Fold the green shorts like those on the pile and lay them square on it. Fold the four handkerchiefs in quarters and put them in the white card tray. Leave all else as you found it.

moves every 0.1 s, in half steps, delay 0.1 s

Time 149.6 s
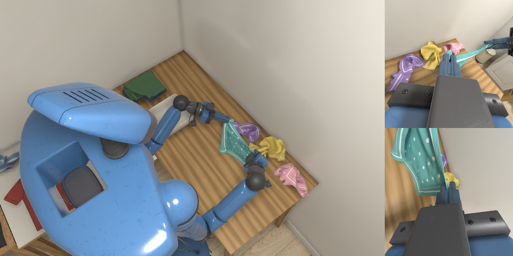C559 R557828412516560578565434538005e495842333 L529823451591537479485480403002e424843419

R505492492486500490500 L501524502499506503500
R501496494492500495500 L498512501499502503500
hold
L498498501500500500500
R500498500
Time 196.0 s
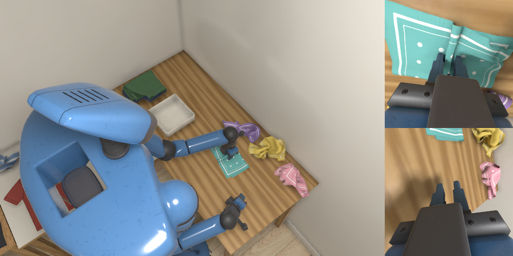C559 R541877378532570564568436536020e447838311 L531897443500600501450500586023e454834421

L500502500
L500502500500500500497
hold
L498502501500500500497
hold
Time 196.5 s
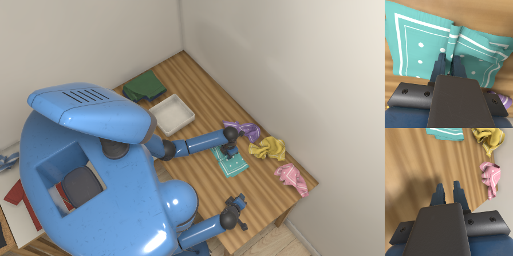C559 R541877378532570564568436536020e447838311 L531897443501600500450500586015e454834421

L500502500500500500497
hold
L500502500500500500497
hold
L500502500500500500497
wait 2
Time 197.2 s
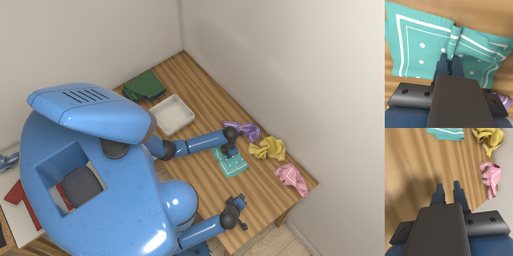C559 R541877378532570564568436536020e447838311 L531897443501600501450500586011e454834421

hold
L500502500500500500494
L500502500500500500494
L499502498500500500495
L499502498500500500495
L500502500500500500495
L500500500
L500492500
L500484500
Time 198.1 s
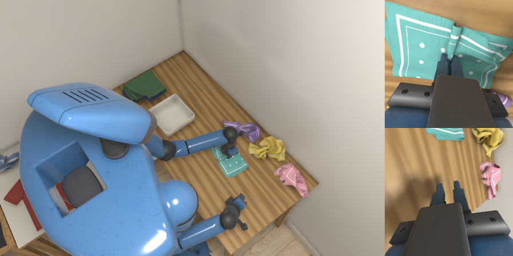C559 R541877378532570564568436536020e447838311 L531897443501600501450500586009e454834421

L500472500
L499462498
L500458500
L500460500
L500460500
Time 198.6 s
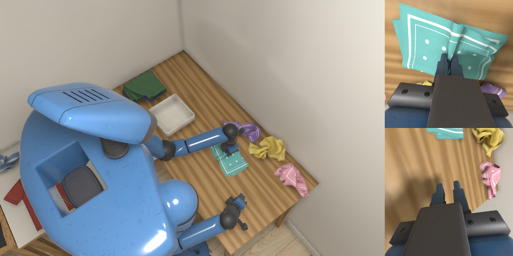C559 R541877378532570564568436536020e447838311 L531889443501600501450500586009e454834421

L500460500
L500460500500498500500
L500460500501496497500
L500460500501496494500
L498460501501496494500
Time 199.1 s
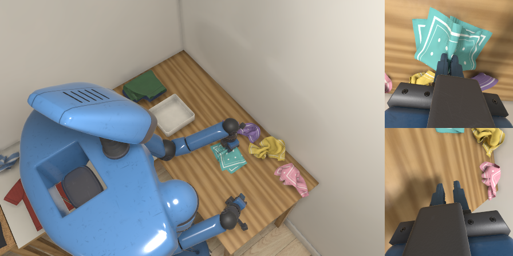C559 R541877378532570564568436536020e447838311 L531878443502600501448500586009e455834421

L499460503501496494500
L499460503501496494500
L499460503501496494500
L501462502503494493500
L500468500
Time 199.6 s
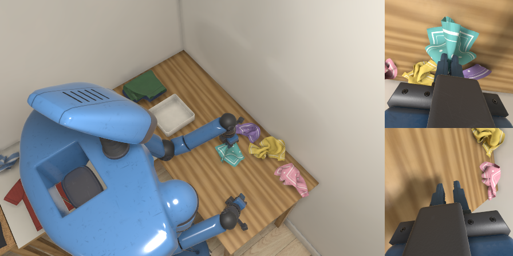C559 R541877378532570564568436536020e447838311 L531866443508600502445502584009e454834421

L500478500501498497500
L500488500
hold
hold
hold
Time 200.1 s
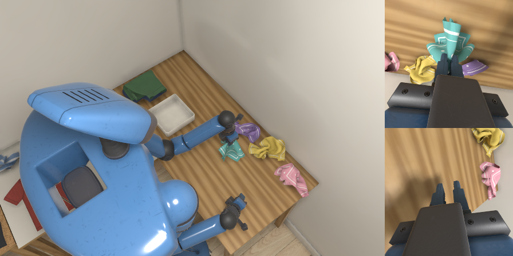C559 R541877378532570564568436536020e447838311 L531861443510599504443503582009e454834421

hold
hold
hold
hold
hold
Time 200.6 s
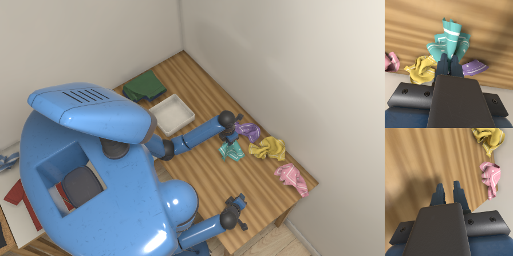C559 R541877378532570564568436536020e447838311 L531861443510599504443503582009e454834421

hold
hold
hold
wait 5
L494494513501492497500
L485488529501484494500
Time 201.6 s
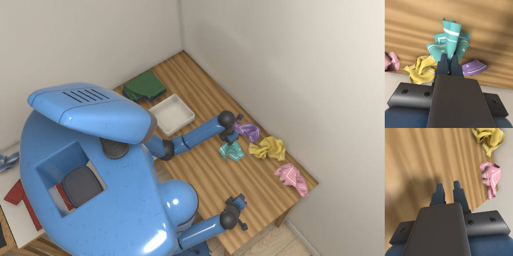C559 R541877378532570564568436536020e447838311 L531861445511599504441503581009e454834421

L475480542501478490500
L469474553501472487500
L468474558503468486500
L468474558504468488500
L470474557502468489500
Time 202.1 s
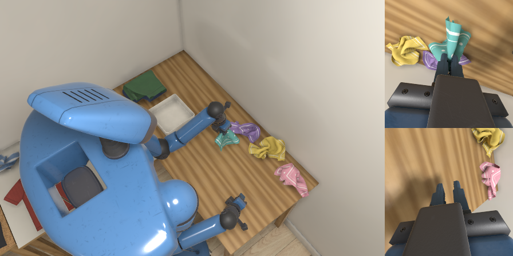C559 R541877378532570564568436536020e447838311 L524855457520598509425509565009e449836424

L470478557501468487500
L471486559499468487500
L472494560496468486500
L474500559494468487500
L474502559494468487500
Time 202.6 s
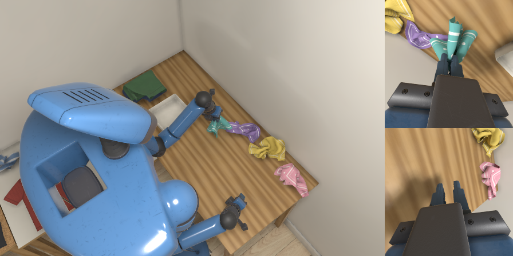C559 R541877378532569564568436536020e447838311 L516851474528595515410521539009e443838428

L474500559494470487500
L473498558494470487500
L475498558496468486500
L474500559496468486500
L474500559494470487500
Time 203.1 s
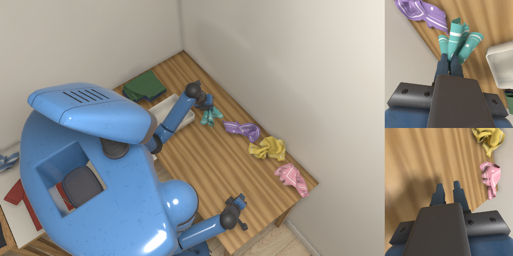C559 R541877378532570564568436536020e447838311 L508851492536591520407535506009e437838432

L474498559494470487500
L474498559494468487500
L472500560494468487500
L472498560496470486500
L471500559496470486500
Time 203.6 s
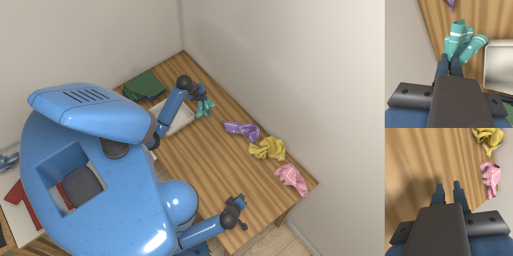C559 R541877378532570564568436536020e447838311 L501851507540588525414545479009e435838436

L465506557497472488500
L461510558497476488500
L458514557498480485500
L457516556499480484500
L457520544500482486500
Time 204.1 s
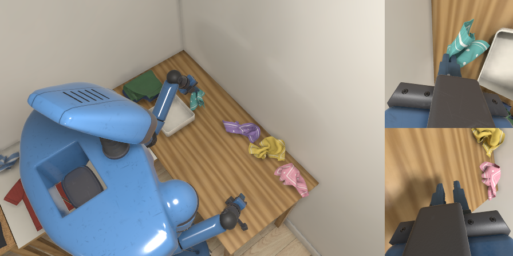C559 R541877378532570564568436536020e447838311 L490854524545583532428555458002e431838440

L457522530501488487500
L460524504504494491500
L463524483505498492500
L465526475507500493500
L465526475507500493500
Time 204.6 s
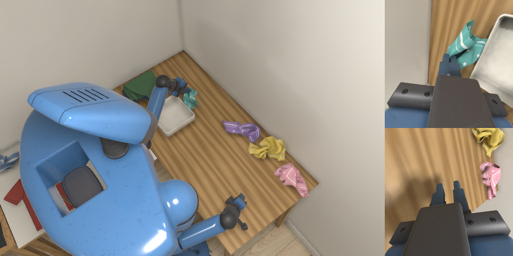C559 R541877378532570564568436536020e447838311 L479860527551577538438563454002e424840435

L466526477505500492500
L470528479505500492500
L473528479506500494500
L474528481504500495500
L475526483504500495500
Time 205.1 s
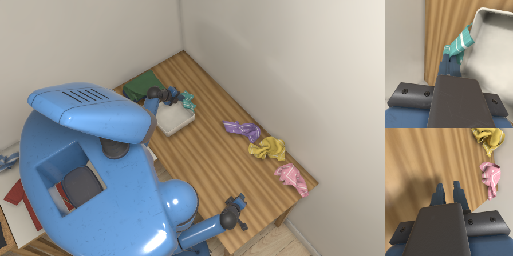C559 R541877378532570564568436536020e447838311 L471868520556572542442570457002e417844422

L477526482504500495500
L473522479
L473518479
L471516480
L473514479
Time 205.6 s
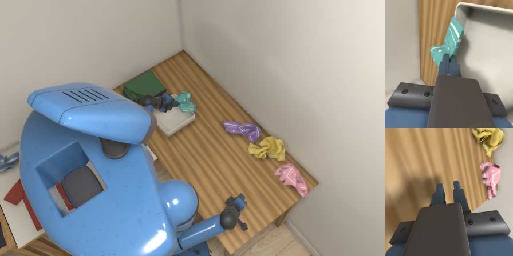C559 R541877378532570564568436536020e447838311 L462875514558569543444572459002e414845411

L478510483
L485508488
L492504495
hold
hold
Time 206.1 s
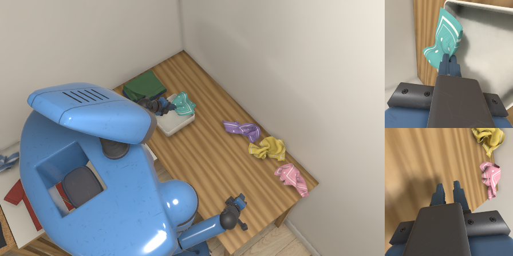C559 R541877378532570564568436536020e447838311 L459877512558569543444572459002e414844408

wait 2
L499500498
L498500497
L494502494
L486504490
L479508485
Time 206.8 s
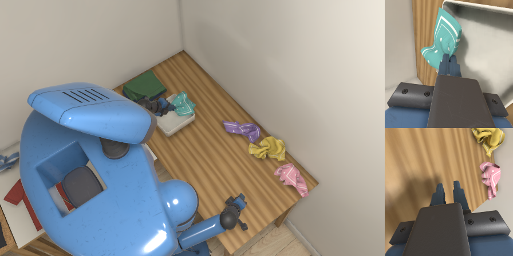C559 R541877378532570564568436536020e447838311 L458877511558569543444572459002e414844407

L474510481
L474510478498500501500
L475512480496500505500
L477520482492500510500
L478528483488498515500
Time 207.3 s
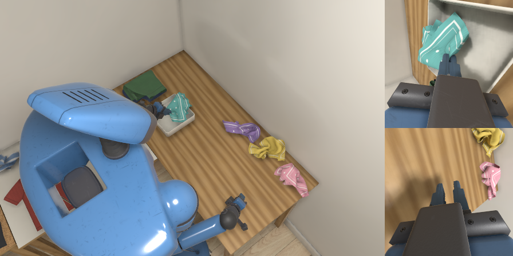C559 R541877378532569564568436536020e447838311 L451881505556572541442570457002e413844402

L478530483487500517500
L479530485487500520500
L481532488483500522500
L486532490483500522500
L490524492486500519500
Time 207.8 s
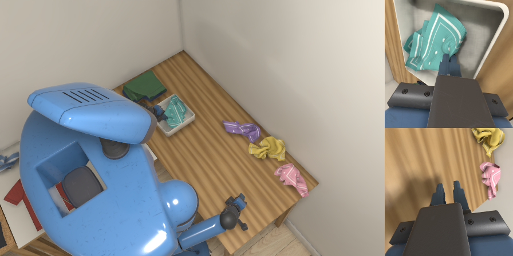C559 R541877378532570564568436536020e447838311 L445889501541586531431551449002e413844403

L492516495491500513500
L496508498496500505500
L499500498498500501500
hold
hold
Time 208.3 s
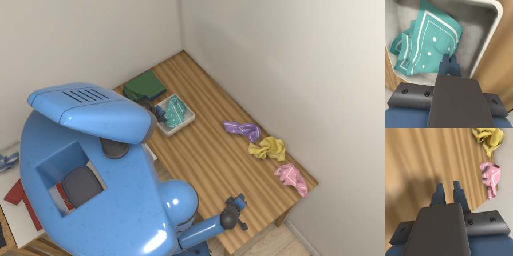C559 R541877378532570564568436536020e447838311 L444892500534590526428543446002e413844406

hold
R500500500500500500509 L505490504502500499500
L510476508504500495500
L515462509506500491500
L519452512506500491500
L521446515508500490500
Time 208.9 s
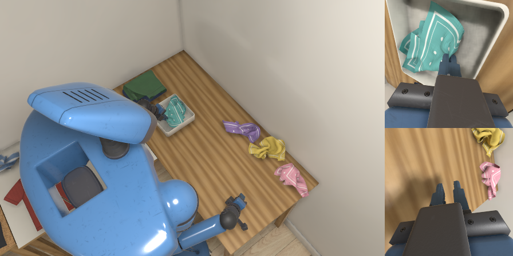C559 R541877378532570564568436536027e447838311 L446887502538588528429547447002e413844406

L521446515507500489500
R500498500501500502500 L520448513507500488500
R501498502502500503500 L521444515510500489500
R504494507504498507500 L521434515509500487500
R506490513508496512500 L524426516509500487500
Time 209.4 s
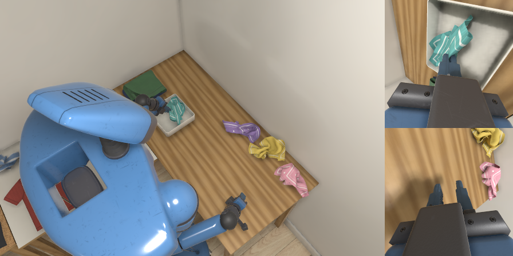C559 R541876378531569565568436535029e448839312 L452872506546582535434558451002e414845409

R508488516509496514500 L524424516510500486500
R509490514510496515500 L524424516510500486500
R509488514510494515500 L524424516509500487500
R509488514509494514500 L523424514510502486500
R509488514509496514500 L521424515510500486500
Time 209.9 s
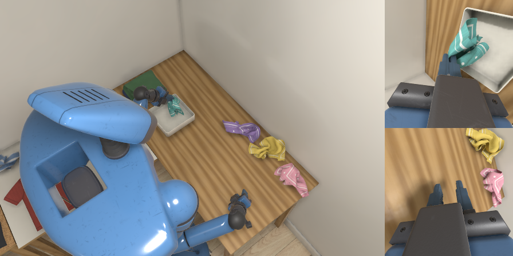C559 R543874382519567572575443533029e455841316 L458851510555572542442569457002e415844415

R507488515510496515500 L522422517510500486500
R507488515510494515500 L524422516510500486500
R509488514510494515500 L526426512509500487500
R509486514510496515500 L536432501509504487500
R510484515511494517500 L548442486507506489500
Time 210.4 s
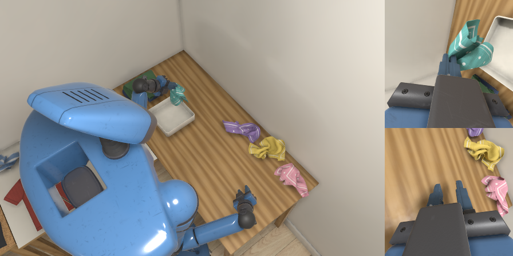C559 R545870386506562578581451532029e465843320 L465830514564560548452580464002e416843424

R511482517513494517500 L560450471505508490500
R512482519515494519500 L569456463506510491500
R512482519513492520500 L574460460506510491500
R512482519513492520500 L573462458506510491500
R512482519513494520500 L571460459506510491500
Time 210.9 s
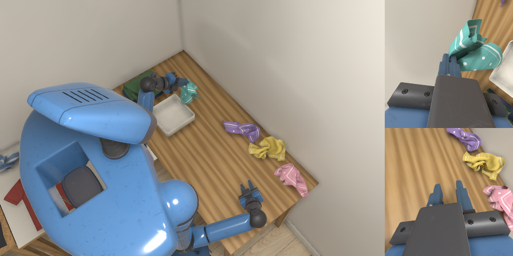C559 R548866391491552585587462532029e476844323 L482816506573551546457586473002e420843426

R512480519513494520500 L571460459505510490500
R512480519513494520500 L570462458504510491500
R512482519513494520500 L569462456505512492500
R511484517512494519500 L562472441503514493500
R510484515511494517500 L555484430501516494500
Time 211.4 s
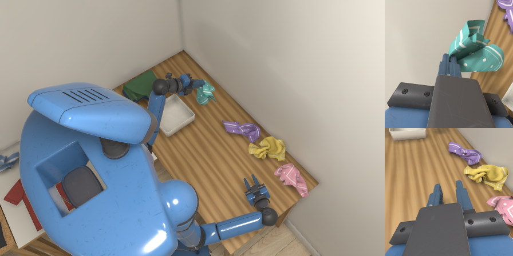C559 R551861396477538590591476534029e487844325 L502805495581543541462590481002e426842428

R509482514512494516500 L551488423501516494500
R509482514512494516500 L549486421502516496500
R510484512511494517500 L549486421502516496500
R511484514510496515500 L551488423501518494500
R511484514510496515500 L550490426500518496500
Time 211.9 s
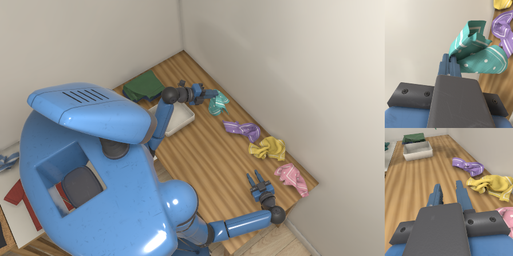C559 R555856400466521592592488537029e498842328 L519801471588538528464593489002e430842423

R511484514511494517500 L549488424501516497500
R511484514511494517500 L551486423502516496500
R510484512510496515500 L548488427501516494500
R509486511509496514500 L538490440501514497500
R505490508506496510500 L527492457501510497500
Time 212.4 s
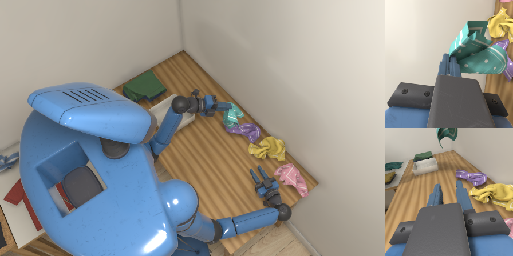C559 R557852404460508591591497540029e504840330 L531798453592535516466594495002e434842421

L512496478
hold
L499498498500502500500
hold
L500500500
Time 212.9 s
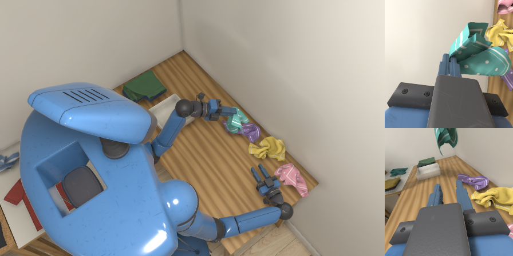C559 R558850405458504591591500542029e506840331 L535797447593534511466594497002e436841420

hold
hold
hold
hold
hold
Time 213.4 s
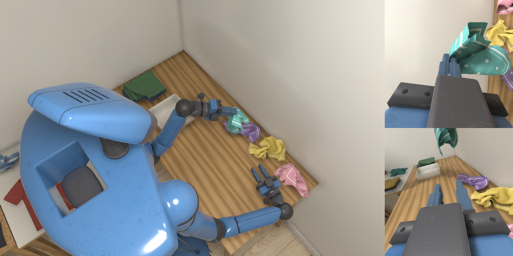C559 R558850405458504591591500542029e506840331 L535797447593534511466594497002e436841420

hold
hold
hold
hold
hold
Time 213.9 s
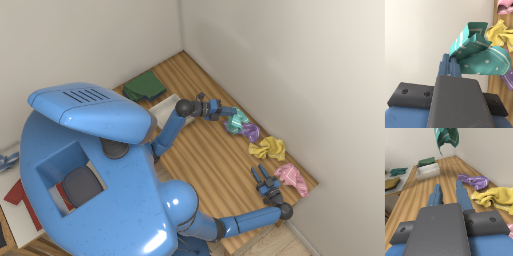C559 R558850405458504591591500542029e506840331 L535797447593534511466594497002e436841420

hold
hold
hold
hold
hold
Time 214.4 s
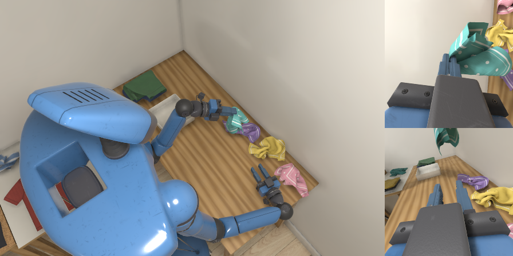C559 R558850405458504591591500542029e506840331 L535797447593534511466594497002e436841420

hold
hold
hold
hold
hold
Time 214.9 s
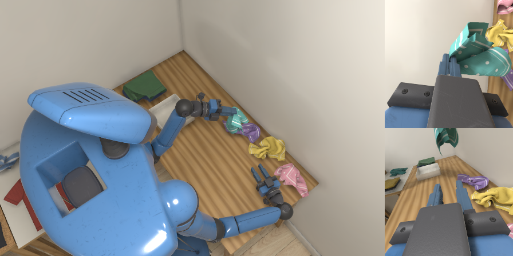C559 R558850405458504591591500542029e506840331 L535797447593534511466594497002e436841420

hold
hold
hold
R496494505507500503500 L501494494
R493488511514498508500 L504486488
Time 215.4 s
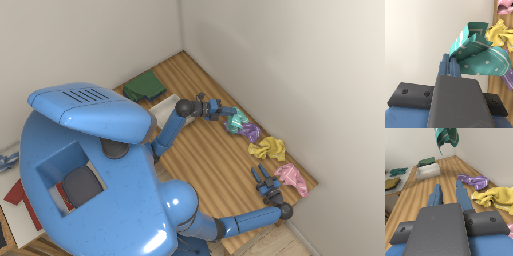C559 R558850405458503591591500542029e506840331 L535797446593534511466594497002e436841420

R489484516522496512500 L510478482
R487478520527494516500 L514474477501500497500
R485476521531494518500 L513472473
R485476521531494518500 L512470474
R485478521530494517500 L512470474
